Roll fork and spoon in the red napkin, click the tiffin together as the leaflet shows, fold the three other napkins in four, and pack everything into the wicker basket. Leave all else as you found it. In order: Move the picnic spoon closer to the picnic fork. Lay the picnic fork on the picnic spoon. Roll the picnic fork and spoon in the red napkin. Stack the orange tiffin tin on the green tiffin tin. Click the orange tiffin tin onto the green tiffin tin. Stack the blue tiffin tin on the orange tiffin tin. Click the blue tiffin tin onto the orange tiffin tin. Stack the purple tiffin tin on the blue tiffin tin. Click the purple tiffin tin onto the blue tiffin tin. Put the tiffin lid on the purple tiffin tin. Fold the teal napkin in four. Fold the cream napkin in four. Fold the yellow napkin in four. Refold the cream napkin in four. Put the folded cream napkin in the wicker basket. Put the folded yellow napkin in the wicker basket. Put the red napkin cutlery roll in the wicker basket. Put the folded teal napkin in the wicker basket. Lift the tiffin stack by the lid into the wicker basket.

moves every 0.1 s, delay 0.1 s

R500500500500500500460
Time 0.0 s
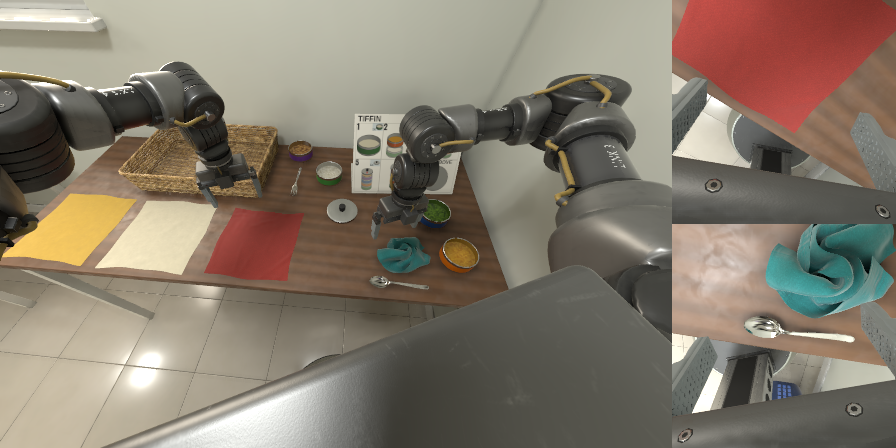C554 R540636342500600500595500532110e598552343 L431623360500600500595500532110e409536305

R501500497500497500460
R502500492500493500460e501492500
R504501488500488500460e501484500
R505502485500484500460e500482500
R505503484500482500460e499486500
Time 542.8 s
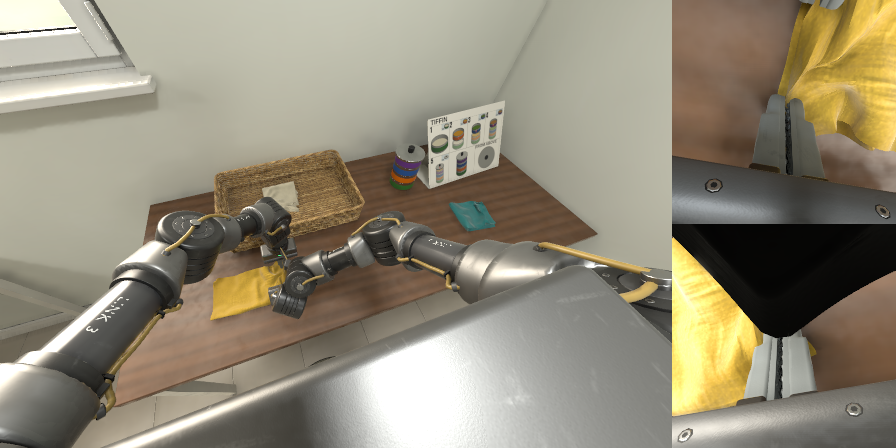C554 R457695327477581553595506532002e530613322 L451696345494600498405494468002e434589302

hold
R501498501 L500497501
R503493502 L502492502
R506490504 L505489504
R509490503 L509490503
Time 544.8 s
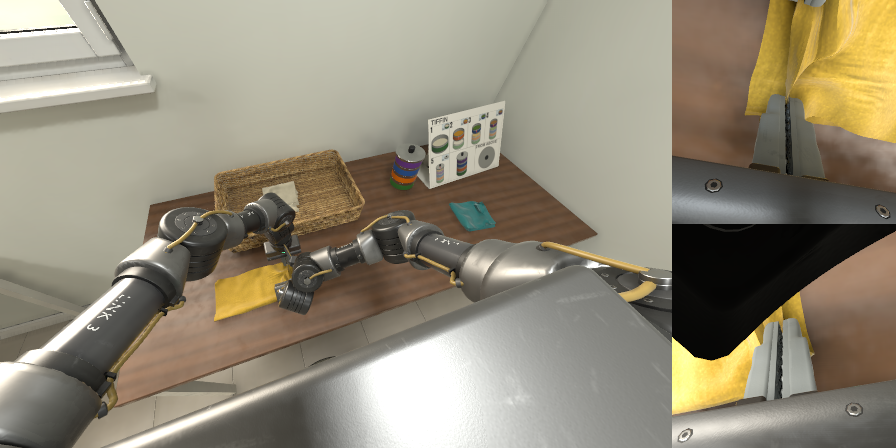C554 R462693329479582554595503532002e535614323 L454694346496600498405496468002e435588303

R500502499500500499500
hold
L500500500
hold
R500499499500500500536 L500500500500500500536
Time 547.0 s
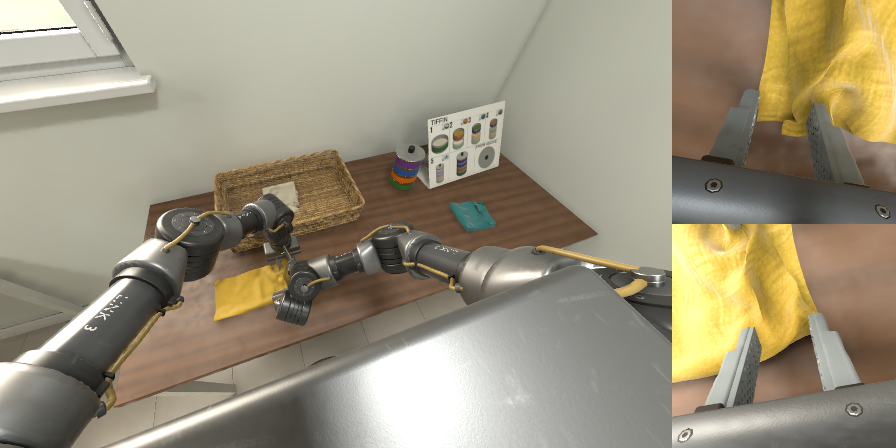C554 R463692322480582554595502532038e535618319 L455694346496600499405496468038e435588303

hold
R500502501500500500494 L499501499
R500503503 L498502498
R499504503 L497502497
R499504503 L497502498
R499504503 L497503498
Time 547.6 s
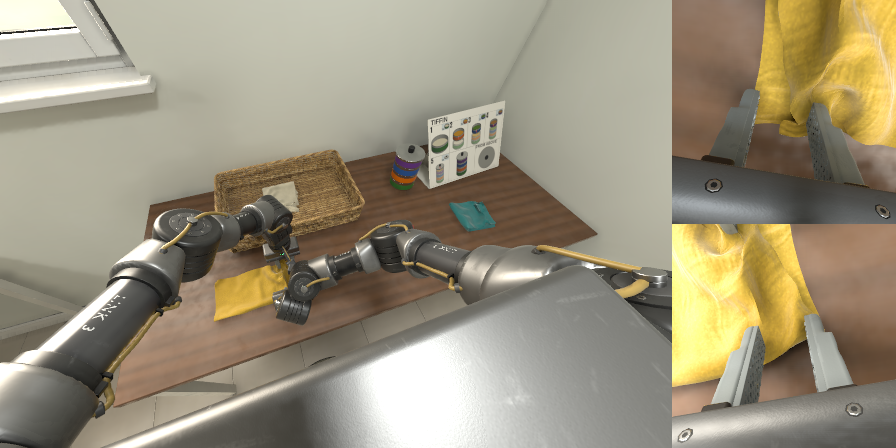C554 R462693323480582554595502532032e535618319 L454695346496600499405496468038e434588303

R499503503 L497503498
R500502502
hold
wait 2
R500501500 L500500499
L500502499
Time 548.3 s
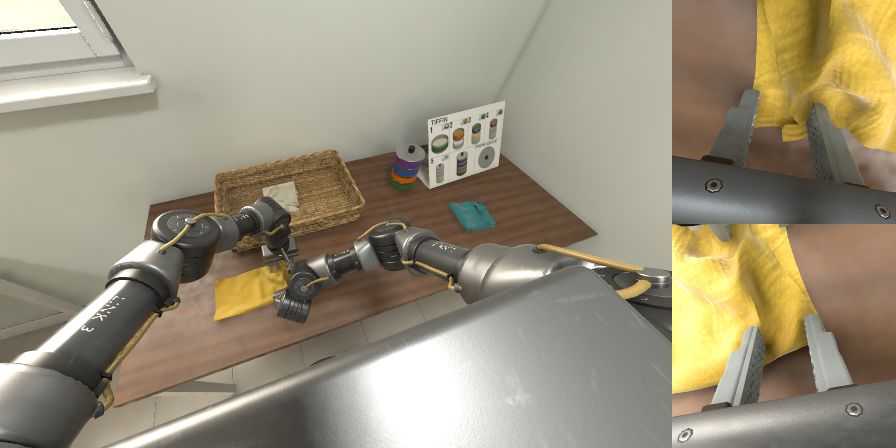C554 R462694324480582554595502532032e534617320 L453696345496600499405496468038e433589302

R499502501 L500503500
R499502501 L500503500
R499502502
hold
hold
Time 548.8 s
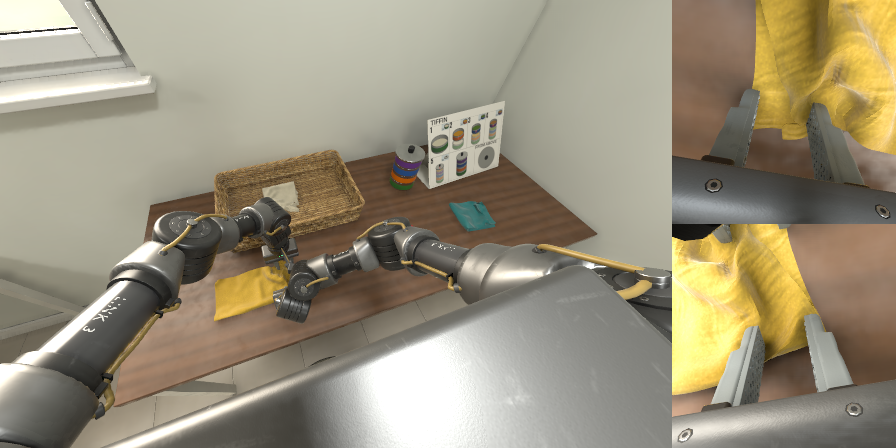C554 R462695325480582554595502532032e533616321 L453696345497600499405496468038e433589303

hold
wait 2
R499503501500500500496 L499503500500500500496
R498502500
R498502500 L499503500499500501500
R497503500499500500496 L499502500499500502496
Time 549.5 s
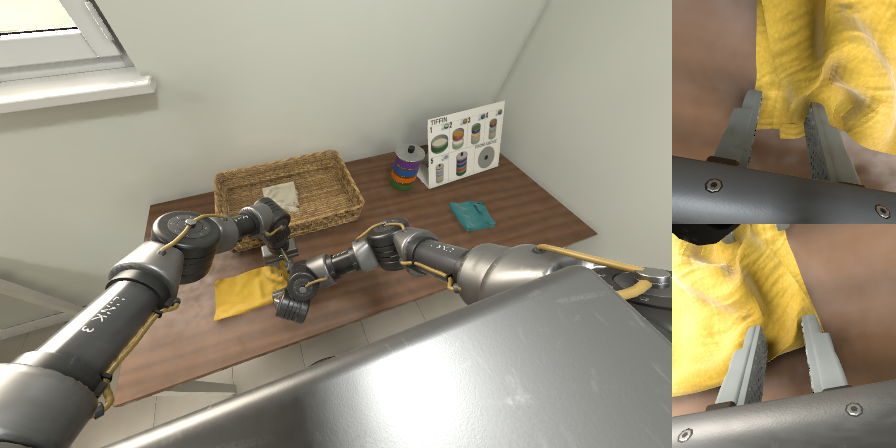C554 R461695325481582554595501532028e533617320 L452696345497600499405497468034e433589303

R497503500 L498503499
R497502499500500501496 L498503499500500501496
R497503499 L497503499499500501500
R497503499499500500496 L497502499499500501496
R497503500
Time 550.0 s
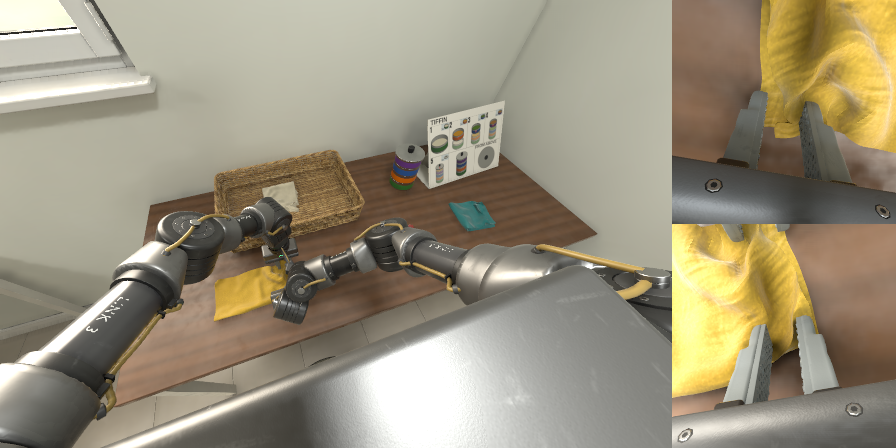C554 R460695324480581555595502532017e532616320 L452696345495600498405495468022e434590303

R497503499499500500496 L498503500499500502496
R497503499
R497503499499500500497 L498503499500500501496
L498502499500500501500
R498503500500500500497 L498502500500500501496
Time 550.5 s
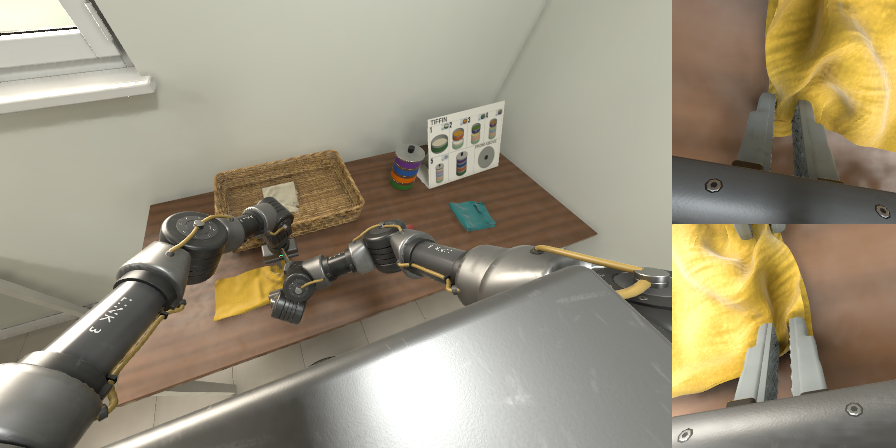C554 R459695324481582554595501531010e530617319 L451696345493600498406493468015e435590302

L499503500
R500503499499499500497 L499503500500500500497
hold
R500503500 L500503500499500500497
hold
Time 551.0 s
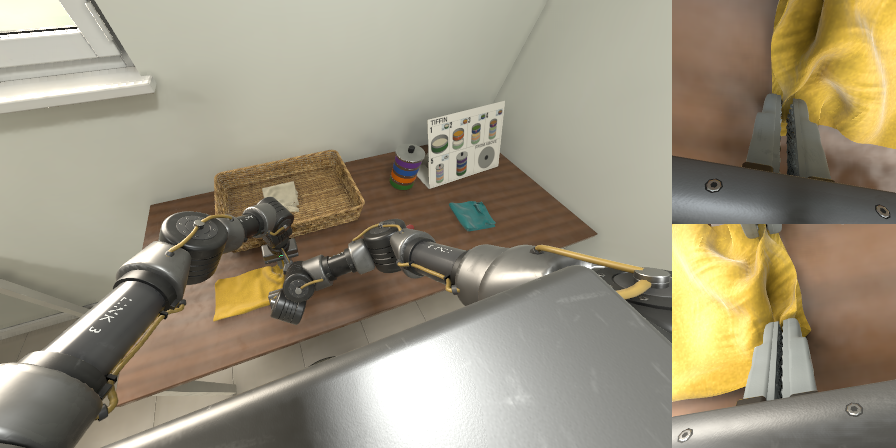C554 R459695324480582554595502532002e530617319 L451696345493600498406492468002e436590302

L500503500
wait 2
R500503500500500500500
L500502500
R499498500 L499498499
R498493499 L497493499
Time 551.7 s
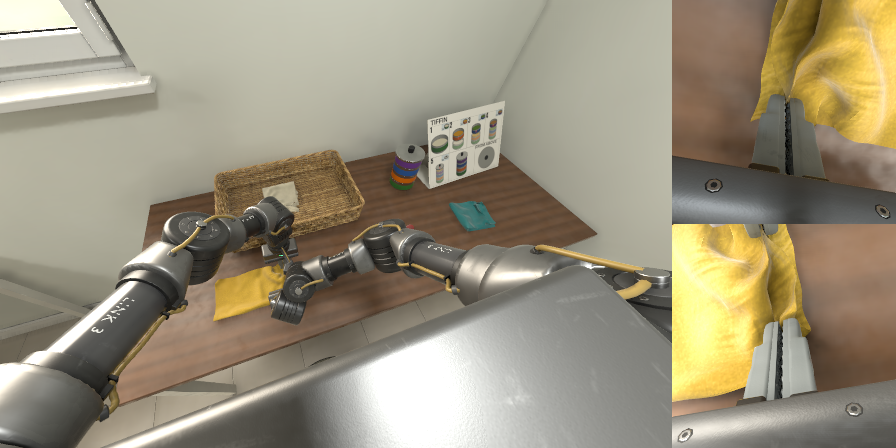C554 R459695324480581555595502532002e530617319 L451696345492600497406492468002e437590302

R496489499 L496489500
R497488498 L498487499
R497487499 L498487498
R498488499 L498487499
R499493499 L498493499
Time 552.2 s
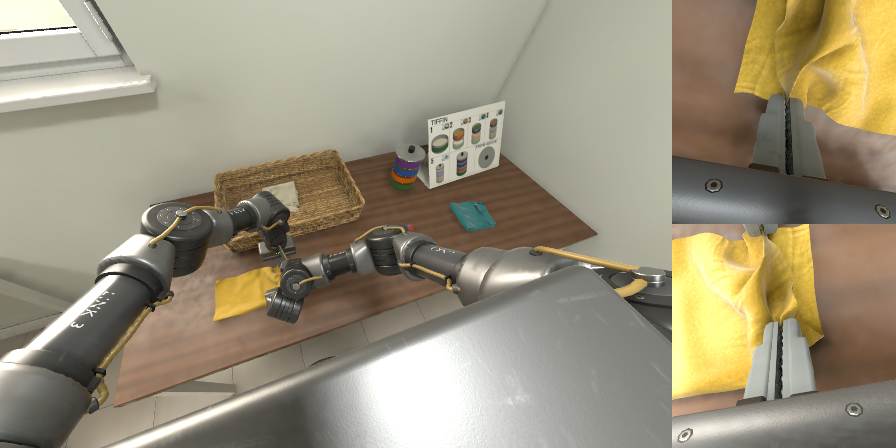C554 R457689323480582554595502532002e532618318 L450690344493600497406492468002e430585304

hold
L500500500
hold
R500501500 L501500500
R501504501 L504504501501501499500
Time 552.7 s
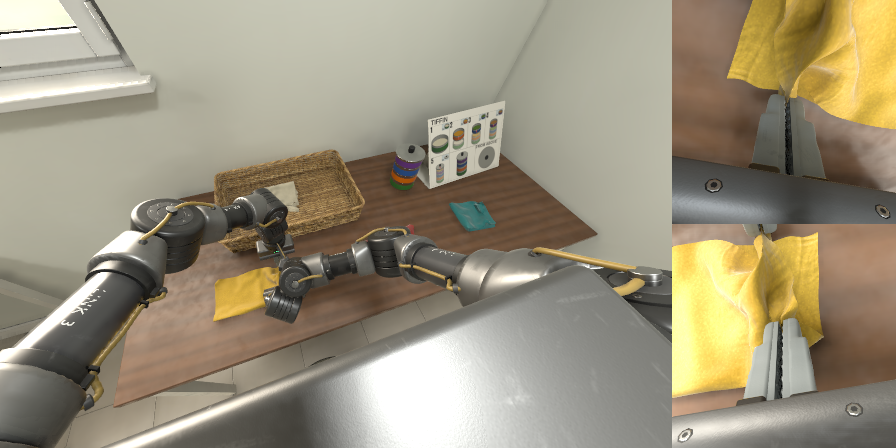C554 R457688323480582554595502532002e532619317 L449689344493600497406492468002e428583304

R503508501 L506509502
R504510501 L507510503501500498500
R504510501 L507510503
R504510501 L507510502500500498500
R504509501 L507509502501500498500
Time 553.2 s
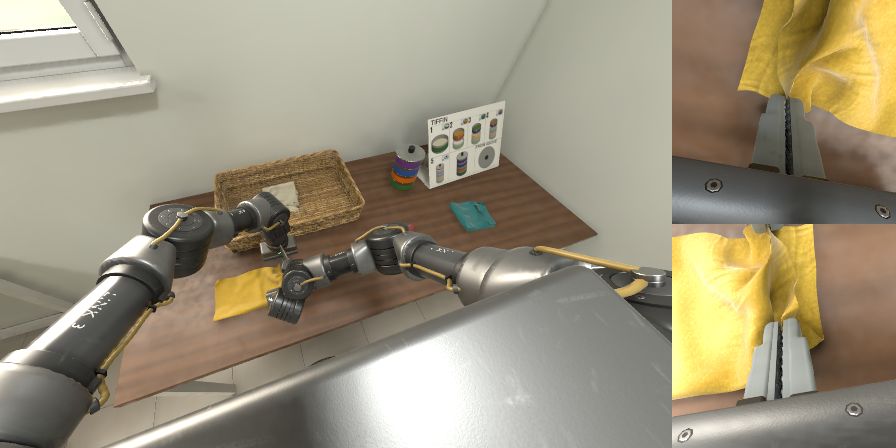C554 R458692323480582554595502532002e532618318 L452693345495600498405495468002e432587303

R503505501 L504505502
hold
hold
hold
L501499500500500500512
L502499500
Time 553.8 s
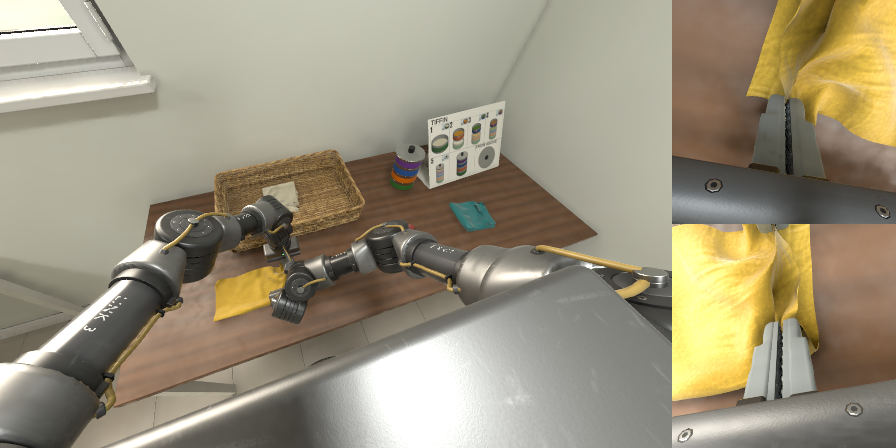C554 R460694324480582554595502532002e532617319 L454695346497600499405497468002e434589302

L502498500
L502497500
L500495499
L497492498
L495491498
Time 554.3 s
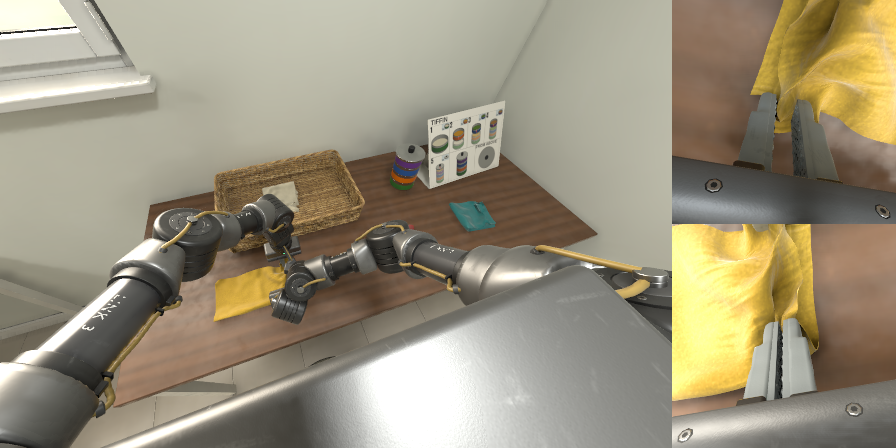C554 R460694324480582554595502532002e532617319 L455694346497600499405497468014e434588303

L495491498
L498495498
R500500500
hold
hold
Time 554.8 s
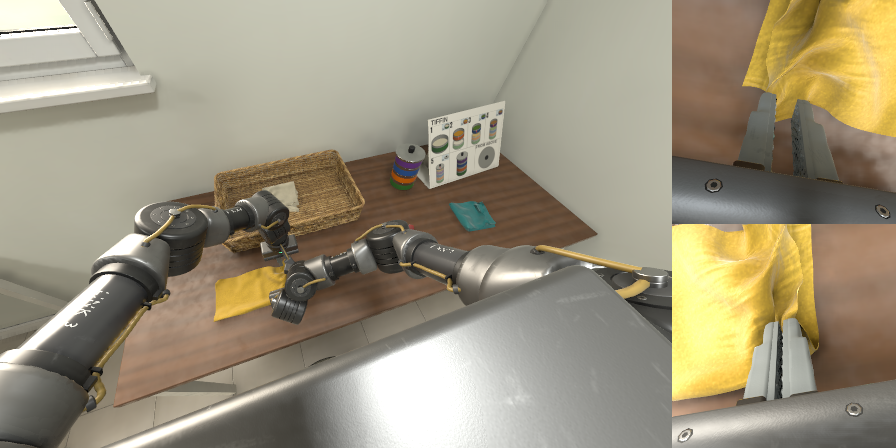C554 R460694324480582554595502532002e532617319 L453690345497600499405497468014e429585304

L499499498500500500536
L499499495
L498499495
L499500495
L500503496
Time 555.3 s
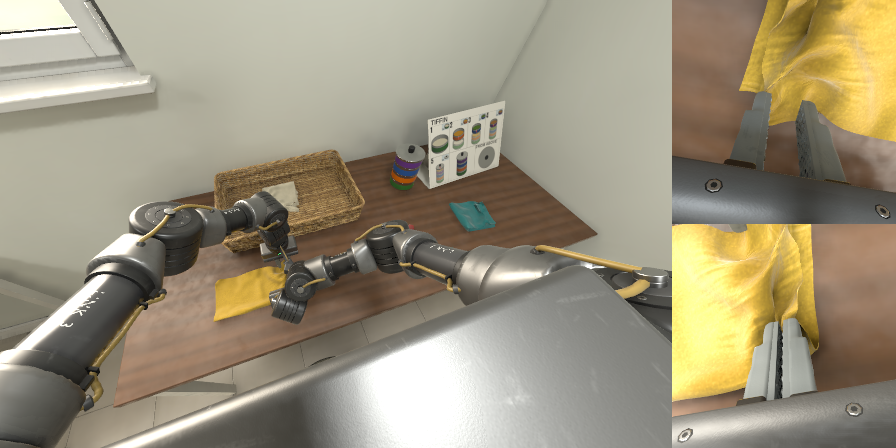C554 R460694324480582554595502532002e532617319 L453690343497600499405497468028e427585304

L501506496
L501507497
L500508498
L500508499
L500507500
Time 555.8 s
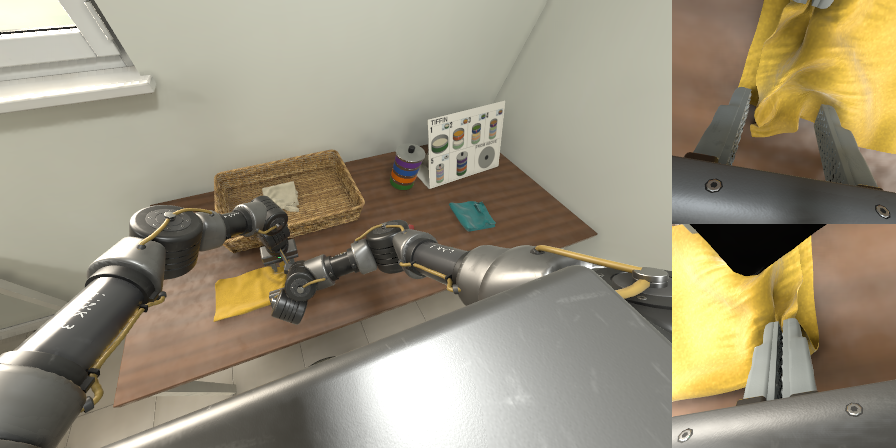C554 R459694324480582554595502532002e532617319 L453693342497600499405497468050e427587303

L500504500
L500502500
hold
hold
L500501500
L500502500
